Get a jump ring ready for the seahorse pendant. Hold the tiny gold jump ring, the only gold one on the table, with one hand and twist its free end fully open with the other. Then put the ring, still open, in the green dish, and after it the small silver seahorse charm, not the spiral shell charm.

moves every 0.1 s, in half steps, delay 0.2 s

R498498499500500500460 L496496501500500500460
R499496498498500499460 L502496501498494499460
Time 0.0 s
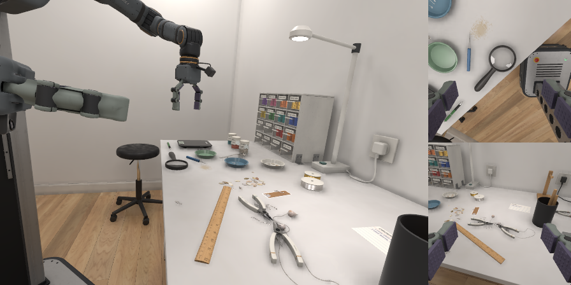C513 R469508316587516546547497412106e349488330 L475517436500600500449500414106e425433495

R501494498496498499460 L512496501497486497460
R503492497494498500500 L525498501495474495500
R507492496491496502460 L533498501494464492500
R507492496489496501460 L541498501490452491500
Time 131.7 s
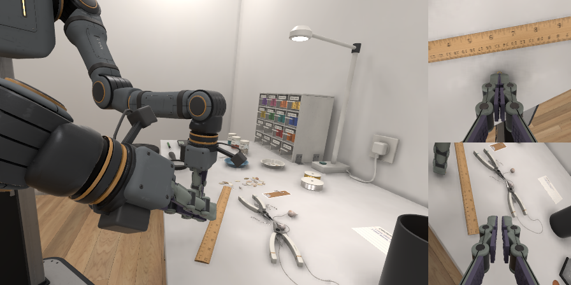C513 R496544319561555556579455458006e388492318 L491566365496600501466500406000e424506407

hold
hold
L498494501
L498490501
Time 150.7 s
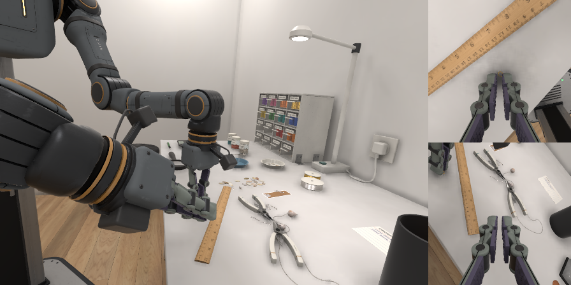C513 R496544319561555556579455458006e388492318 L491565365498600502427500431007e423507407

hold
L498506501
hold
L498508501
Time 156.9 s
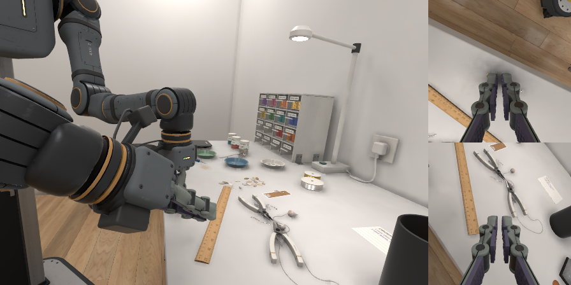C513 R496543319561555556579455458006e388492318 L479566363503600502435500576006e409513406

L491502502500532500500
L491502502500532500500
L494502500500530500500
L494502500502526501500
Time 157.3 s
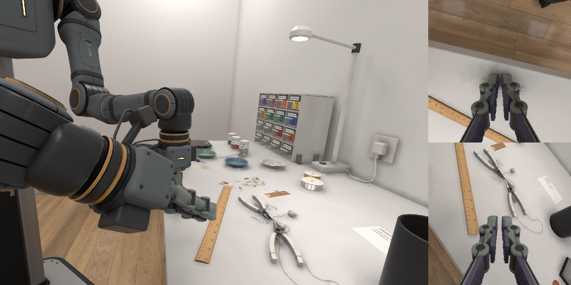C513 R496544319561555556579455458006e388492318 L478566363503600501453501588005e408513407

L496502501502518501500
hold
L496502501500502500500
hold
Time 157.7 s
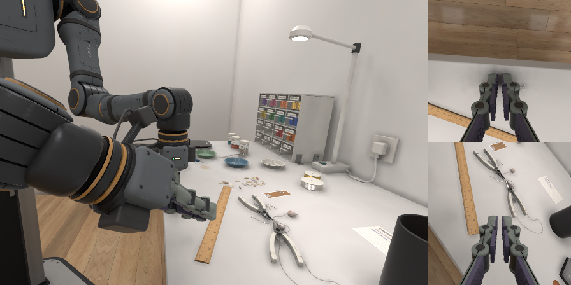C513 R496544319561555556579455458006e388492318 L478566363503600501467500594005e408513406

hold
L498498501
L498494501500498500500
L500490500500494500500
L502486499500486500500
L503488497498476499500
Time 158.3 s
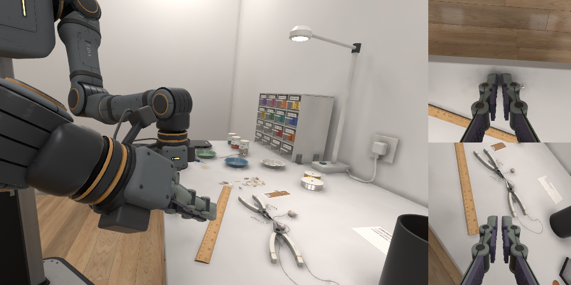C513 R496544319561555556579455458006e388492318 L478566363503600501467500594006e407514406

L504492495498468501500
L504496495498458501500
L505496495499452502500
L505498495499450502500
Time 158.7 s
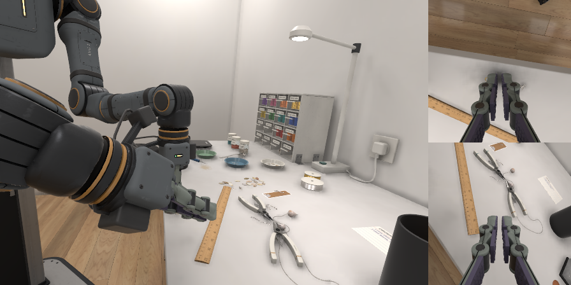C513 R496544319561555556579455458006e388492318 L478564362503600501455501589006e408513406

L505498495499452502500
L504498495500456500500
L504498495500460500500
L504498495498466499500
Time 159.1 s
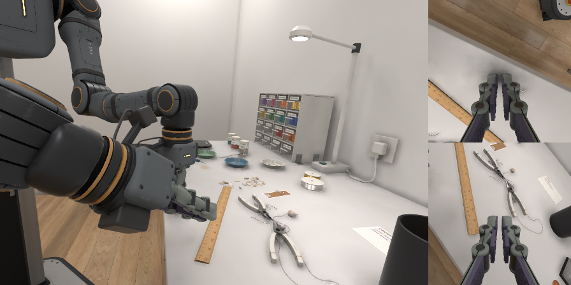C513 R496544319561555556579455458006e388492318 L479564361501600501432500574006e411512405

L503500497498472499500
L501502498500480500500
L498504499500488500500
L498504499500494500500
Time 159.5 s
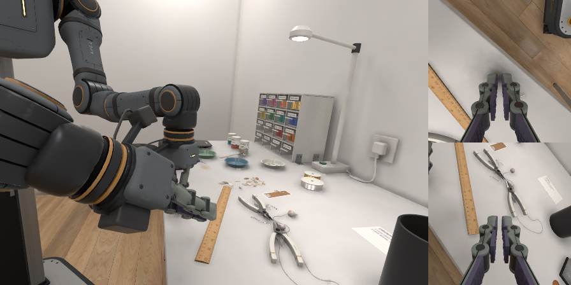C513 R496544318561555556579455458006e388492318 L481564360501600501415500553006e412511405

L498504501
hold
L498502501
L498502499
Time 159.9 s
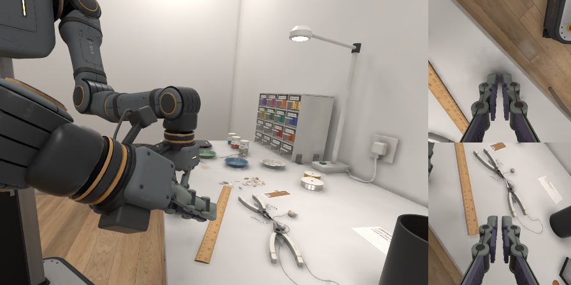C513 R496544319561555556579455458006e388492318 L481565360501600501412500548006e412511405

L498502499
L498502499
hold
hold
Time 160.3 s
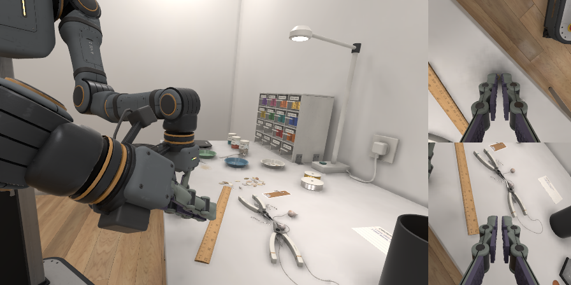C513 R496544319561555556579455458006e388492318 L481566360501600501412500548006e412511405

L498502501499508502500
L495502503499516502500
L493502504500522500500
L493504504500526500500
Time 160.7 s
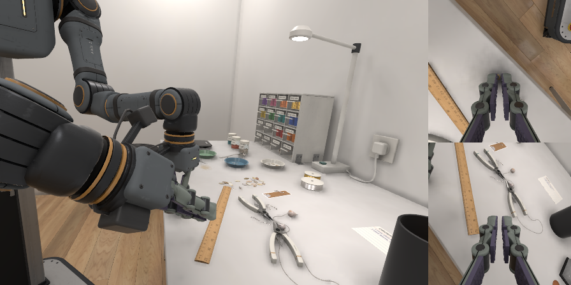C513 R496544319561555556579455458006e388492318 L481566360501600501413500549006e412511405

L491504504500528500500
L491504504500528500500
L491504504500530500500
L491504504502532501500
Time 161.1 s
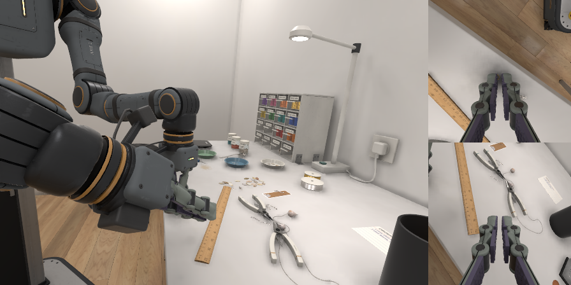C513 R496543319561555556579455458006e388492318 L480566360501600500423501564006e412512405

L490504506502532501500
L488504505501532502500
L488504505499532502500
L490504506500532500500
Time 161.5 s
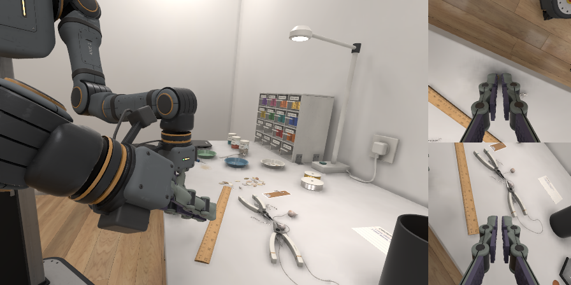C513 R496544319561555556579455458006e388492318 L479566361501600500435501576006e410512405

L490504506502532501500
L491504504502530501500
L491504504502528501500
L491504504500528500500
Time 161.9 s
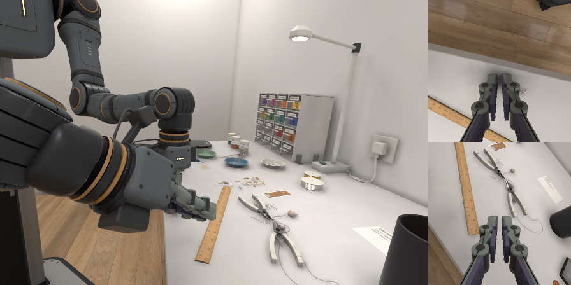C513 R496543319561555556579455458006e388492318 L478565361501600500453501588006e409513406

L491504504500526500500
L491504504499522502500
L493504504501514502500
hold
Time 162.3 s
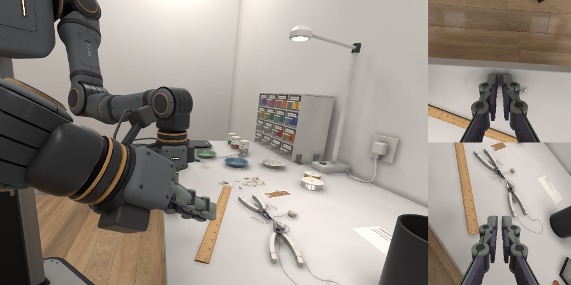C513 R496544319561555556579455458006e388492318 L477566362502600500469501595006e408513406

hold
hold
L496504501
L494502500
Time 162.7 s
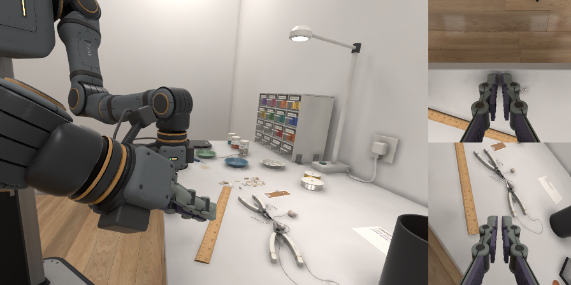C513 R496544318561555556579455458006e388492318 L477566362501600500473500596006e408513406

hold
hold
hold
hold
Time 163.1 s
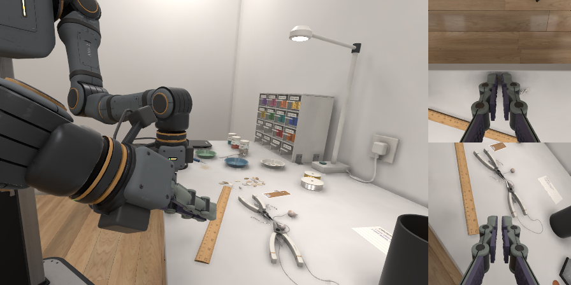C513 R496544319561555556579455458006e388492318 L476566361501600500473500596006e407513406

hold
R498494501 L496500501
R498482501e503480497 L496488501e502484499
R496466501e503462497 L498470501e502466499
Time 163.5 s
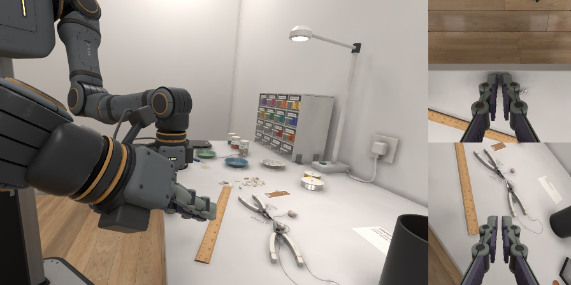C513 R496544319561555556579455458006e388492318 L476566361501600500473500596006e407513406

R496448501e502450499 L499450502e502452499
R495436503e500450500 L498436501e502448499
R495438503e502450501 L498440501e502450499
R495444503e502448499 L498444501e502450499
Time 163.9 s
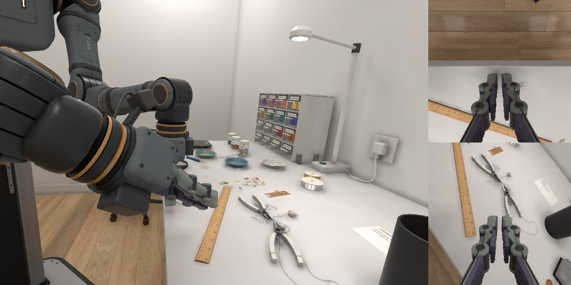C513 R496537318561555556579455458006e388488318 L476560361501600500473500596006e407509406

R498452501e505444497 L499452502e504450499
R498452501e505444495 L500452500e504450499
R498448501e505446497 L500452500e504450499
R496448501e503446497 L498450499e502450499
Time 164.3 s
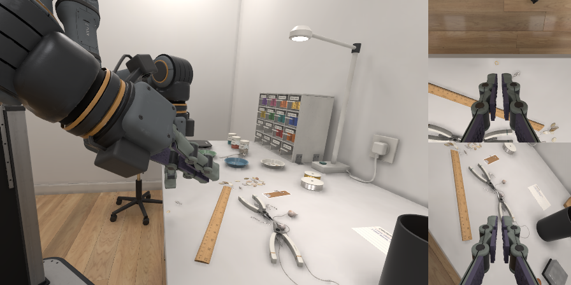C513 R496527319561555556579455458006e387479319 L476550362501600500473500596006e407500406

R496458501e505442495 L498458501e502450501
R496474501e508450494 L498474501e502462501
hold
hold
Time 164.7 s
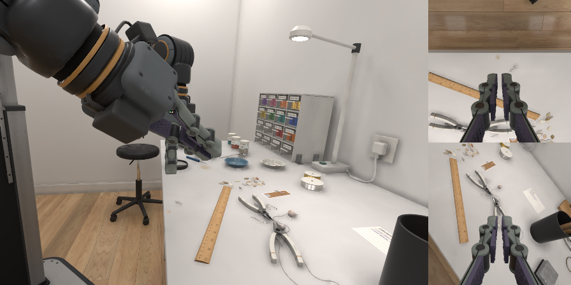C513 R496519318561555556579455458006e387470319 L476541361501600500473500596006e407491406

hold
hold
hold
L498512501500500500506
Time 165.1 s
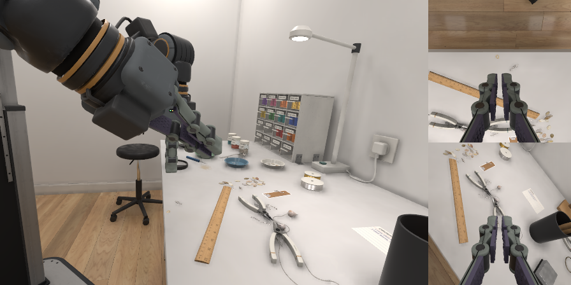C513 R496519318561555556579455458006e388467318 L476541362501600500473500596006e407488406

L498528499
L501548498
L502558499
L502564499499502498500
L501564498
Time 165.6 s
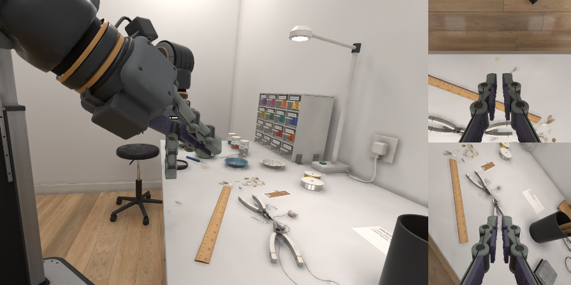C513 R496519318561555556579455458006e388467318 L476546361500600501473500596012e408488406

L499556498
L499548498
L501536498
L500526500
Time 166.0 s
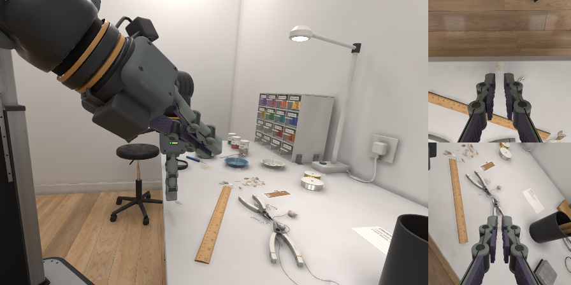C513 R496519318561555556579455458006e388467318 L477558361501600500474500597012e410488407

L500512500
hold
L498498501
hold
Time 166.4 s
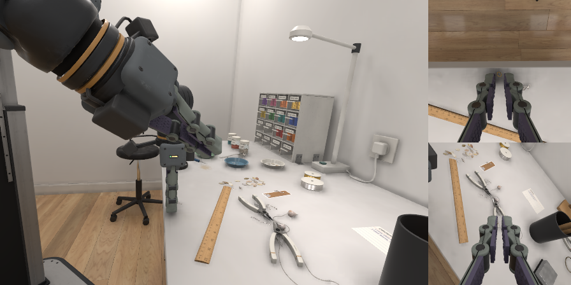C513 R496519318561555556579455458006e388467318 L477564361501600500474500597012e411487406

L498498501
L498498499500498500488
L498500501500488500500
L496500501500476500500
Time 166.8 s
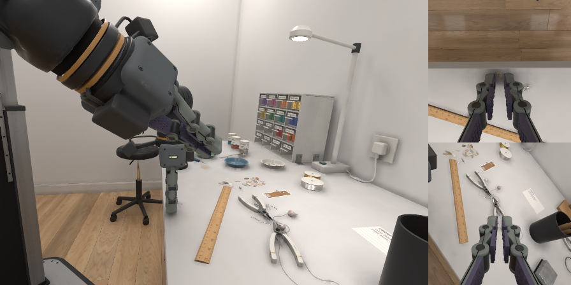C513 R496519318561555556579455458006e388467318 L477564361501600500474500597012e411487406

L495500503500466500500
L495500503500460500500
L497500503500458500500
L497500503500458500500
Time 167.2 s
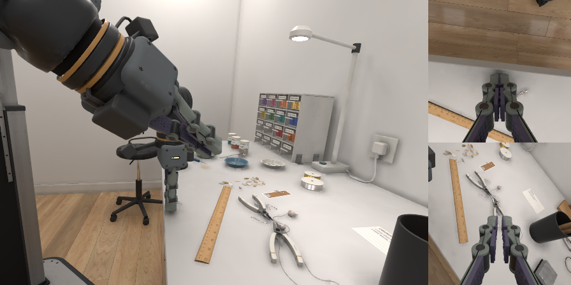C513 R496519318561555556579455458006e388467318 L477565361501600500459500591000e411487406

L498500501500462500500
L498500501500470500500
L498500501500482500500
L498502501
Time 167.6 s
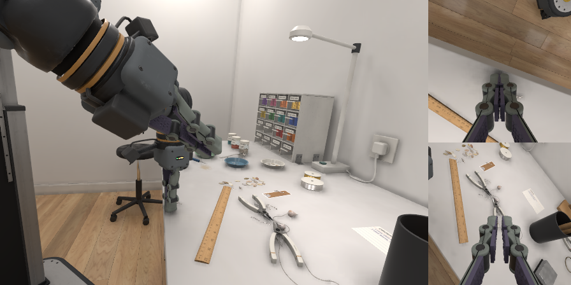C513 R496519318561555556579455458006e388467318 L476565361501600500437500578000e411487406

L498502501
L498504501
L498502501500508500500
L498502501500514500500
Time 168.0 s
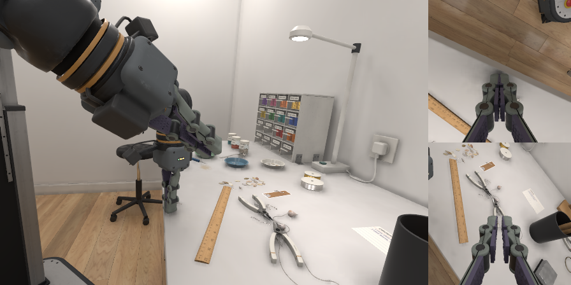C513 R496519318561555556579455458006e388467318 L476566361501600501433500574000e411487406

L496502501500522500500
L494502500500524500500
L494502500500526500500
L492502500500528500500
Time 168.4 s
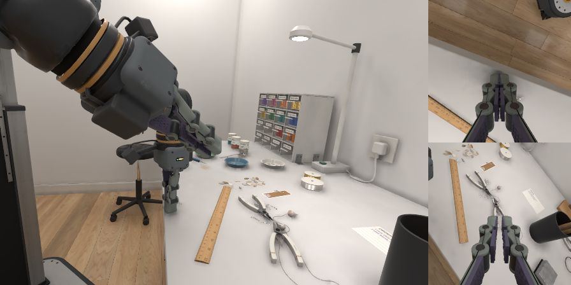C513 R496519318561555556579455458006e388467318 L476566361501600500440500580000e411487406

L492502500500528500500
L492502498502528501500
L492502498502528501500
L492502498500526500500
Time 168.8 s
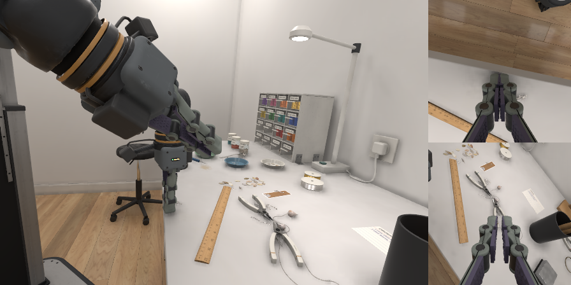C513 R496519318561555556579455458006e388467318 L476566361501600500454501589000e411487406

L492502500500524500500
L492502500500522500500
hold
hold
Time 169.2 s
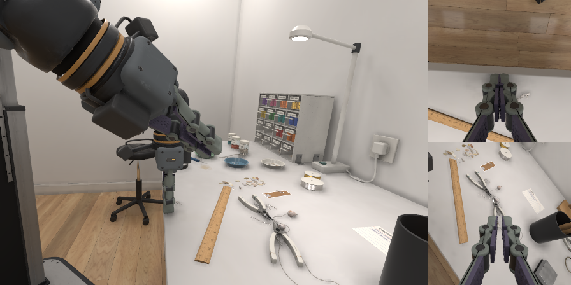C513 R496519318561555556579455458006e388467318 L475566360502600501467500595000e410488406

L496500501
L496498501
L496494501
L496492499
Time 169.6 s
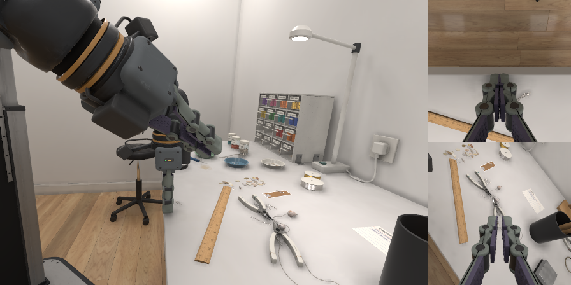C513 R496519318561555556579455458006e388467318 L475566360502600501473500596000e410488406

hold
hold
hold
hold
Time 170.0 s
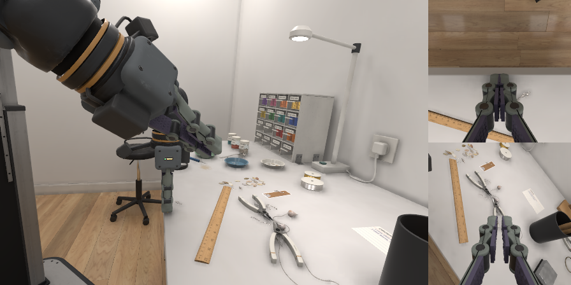C513 R496519318561555556579455458006e388467318 L475565360501600501473500596000e409488406

L499496502500502500512
hold
L498494501
L498496501
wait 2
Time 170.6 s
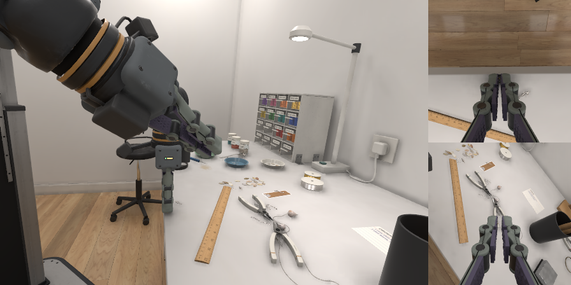C513 R496519318561555556579455458006e388467318 L475565360501600501474500597007e409488406

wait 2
R495492503e505488497 L498492499
R495478503e505474497 L498480499e504480499
R495460503e505458497 L498462499e504462499
R495450503e505448497 L498450501e504452499
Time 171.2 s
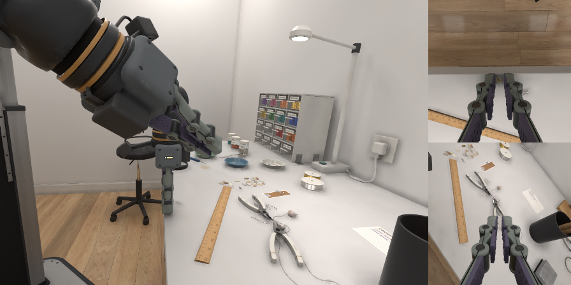C513 R496518318561555556579455458006e388467318 L475564360501600501474500597012e409488406

R495450503e505444497 L498450501e506448500
R495462503e505454495 L498462501e506460500
hold
hold
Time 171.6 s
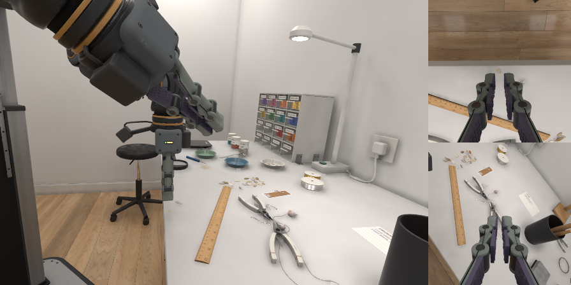C513 R496510319561555556579455458006e388460318 L475556360501600501474500597012e409480406

hold
hold
hold
hold
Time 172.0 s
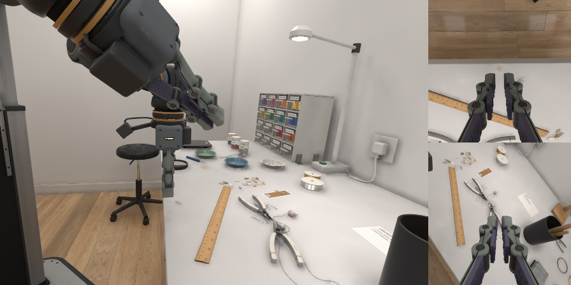C513 R496509319561555556579455458006e388457318 L475555360501600501474500597012e409478406

L498506501500494500497
R498496501 L500514500500488500500
L502520501498482499500
R498496501 L504522501498478499500
L504524501498476499500
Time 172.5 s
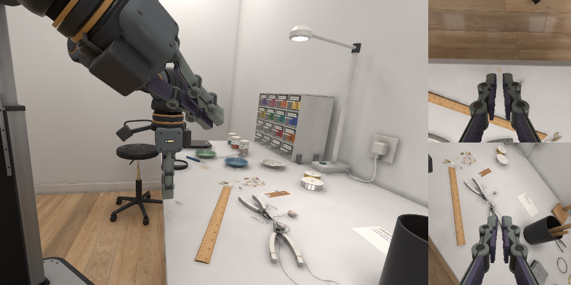C513 R496509319561555556579455458006e388457318 L475556360501600501469500595008e410477406

L504522501500476500500
L501520502500478500500
L501518502500482500500
L500516500498486499500
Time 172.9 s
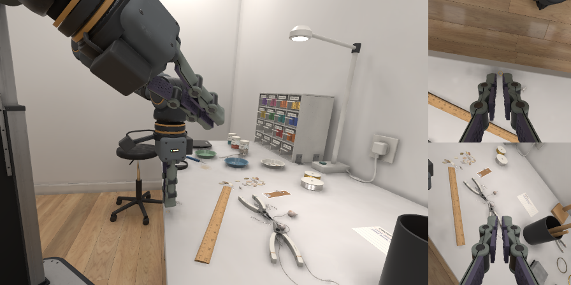C513 R496509319561555556579455458006e388457318 L476561360501600500457500590008e413476405

L500512500500490500500
L499508502
L499502502500498500500
L498502501
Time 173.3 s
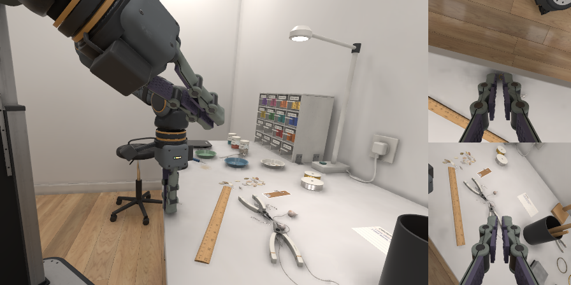C513 R496509319561555556579455458006e388457318 L476565360501600500448500586008e415475405

hold
L498502501
L498502501
hold
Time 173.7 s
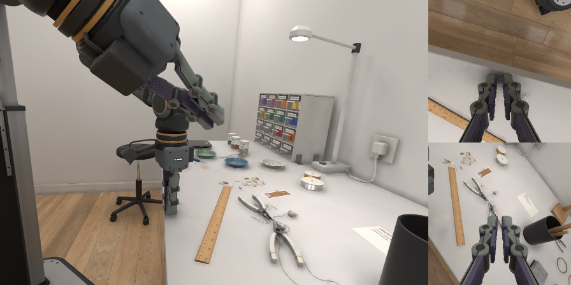C513 R496509319561555556579455458006e388457318 L477565360501600500448500585008e416474404

hold
hold
L496502499500504500500
L496502499500506500500
L495502496498510499500
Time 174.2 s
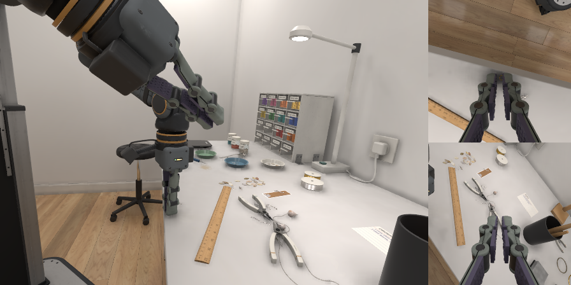C513 R496508319561555556579455458006e388457318 L477566360501600500448500585008e417474404

L493502496498512499500
L493502494500512500500
L493502494500512500500
L493502496500512500500
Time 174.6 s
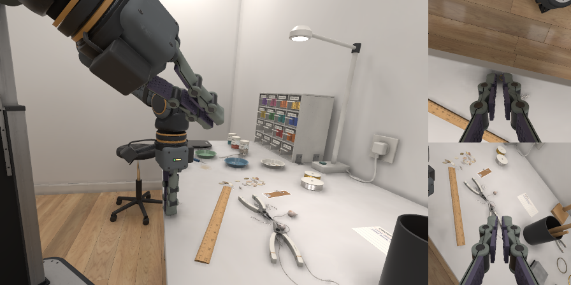C513 R496508319561555556579455458006e388457318 L476565360501600500452500588008e417474404

L493502496500512500500
L493502496500512500500
L493502496500510500500
hold
